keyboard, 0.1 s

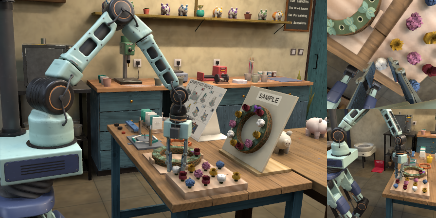R 62 490 1215, 0 100 0, 95 0 -30, 40. Base. Camera 551, 1 21 98, 100 -3 0

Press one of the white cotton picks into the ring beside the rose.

> x11
